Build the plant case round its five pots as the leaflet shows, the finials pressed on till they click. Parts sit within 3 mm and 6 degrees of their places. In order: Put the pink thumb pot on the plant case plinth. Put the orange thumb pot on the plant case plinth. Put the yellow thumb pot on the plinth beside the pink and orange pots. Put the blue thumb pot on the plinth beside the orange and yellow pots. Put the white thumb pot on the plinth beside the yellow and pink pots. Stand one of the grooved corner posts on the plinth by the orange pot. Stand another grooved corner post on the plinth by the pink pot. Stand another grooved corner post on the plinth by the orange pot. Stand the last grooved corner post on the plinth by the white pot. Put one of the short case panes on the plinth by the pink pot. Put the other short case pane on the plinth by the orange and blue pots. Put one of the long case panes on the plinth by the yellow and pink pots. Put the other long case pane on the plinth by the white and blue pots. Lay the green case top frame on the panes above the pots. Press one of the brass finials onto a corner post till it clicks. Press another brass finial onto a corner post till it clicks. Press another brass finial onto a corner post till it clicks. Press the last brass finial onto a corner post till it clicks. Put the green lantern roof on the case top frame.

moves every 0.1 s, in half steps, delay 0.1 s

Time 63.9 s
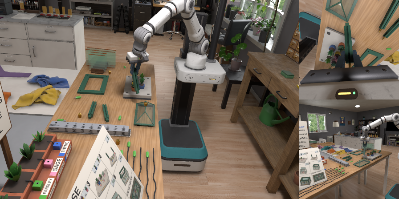C530 R489640562486597522415500447022e553551616

R486496511520440523500
R484496509517440525500
R488494507515442526500
R488494504511442527500
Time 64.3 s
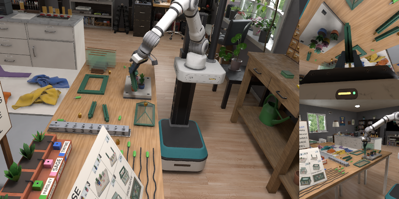C530 R485640564458587524450500413022e559547617

R485494504508444527500
R486494505505446526500
R487496512503458520500
R486500521500474513500
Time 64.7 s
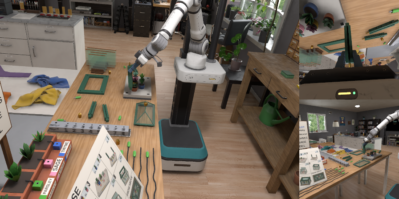C530 R482639565437577510484500401022e564541623

R483508528499488506500
R483516528
R489530518
R496540508
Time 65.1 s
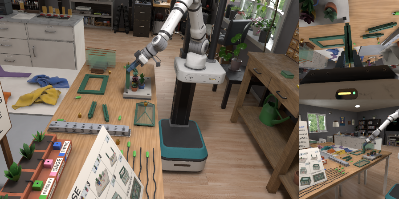C530 R479640570430571498502499400022e564539627

R501530502
R500510500
hold
R500500500
